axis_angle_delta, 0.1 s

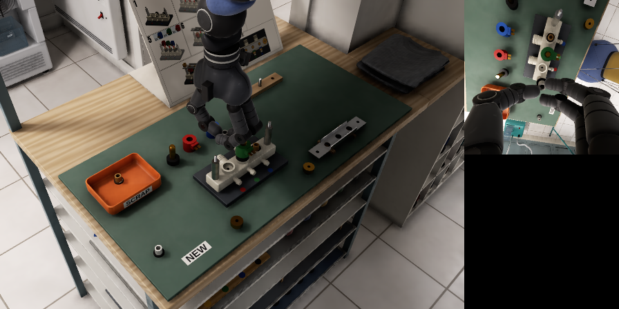R 729 43 153, -3 0 -100, -99 -11 3, 2, tips 0 -14 159, 15 14 161, -15 7 158. Base. Camera 298 534 785, 44 -54 -72, -75 -66 4

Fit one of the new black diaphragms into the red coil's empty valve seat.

position: -0.3 -1.0 -1.5; rotation: -0.10 0.16 0.98 3.1; gripper: 0.0; thumb: 0.0 0.5 -0.3; index: 0.0 -0.5 -0.3; middle: 0.0 0.0 0.0
base: 0.0 0.0 0.0
